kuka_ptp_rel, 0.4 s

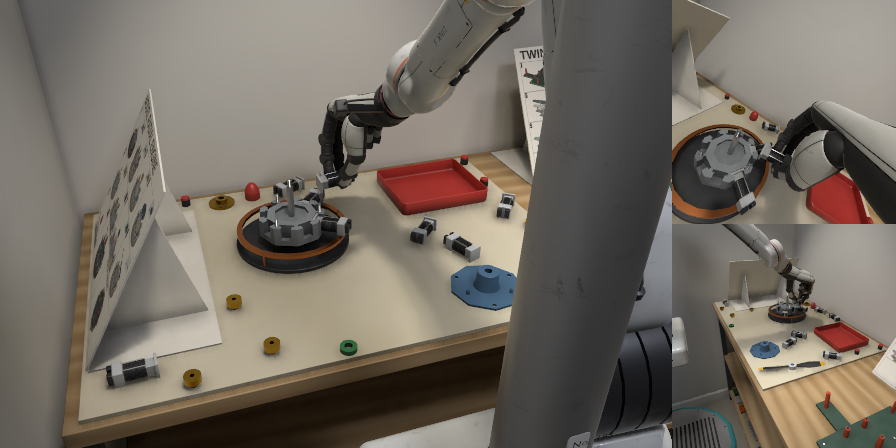R joints 4 16 113 72 17 -82, 712 39 136, 18 16 -97, 97 10 20, 17, tips 22 46 176, 33 84 177, 9 86 178, -14 60 80, -31 59 72. Torso joints 508. Base. Camera -245 325 628, 82 -24 -52, -29 -96 -2

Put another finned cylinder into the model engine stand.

PTP_REL {A1 -0.60, A2 0.93, A3 1.25, A4 12.07, A5 -0.01, A6 -12.36}
GRIP(2.1)
SET_thumb({thumb_x -0.2, thumb_y -2.4, thumb_z 0.2})
SET_index({index_x 0.0, index_y 1.1, index_z 0.1})
SET_middle({middle_x -0.1, middle_y 0.9, middle_z 0.0})
